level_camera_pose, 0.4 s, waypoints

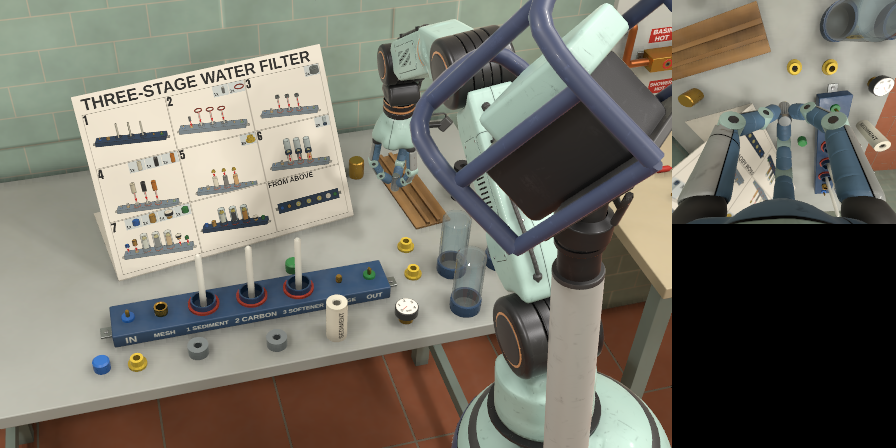R 121 1099 1415, 0 100 0, -39 0 -92, 11, tips 0 -13 146, 13 7 147, -11 6 146. Base. Camera 1266, 0 65 76, 100 -1 0
R530775604500600500461500408011t500500500i500500500m500500500 B500500500

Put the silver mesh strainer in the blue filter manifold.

R494773598501600500450500413000t500508496i489493494m511494494
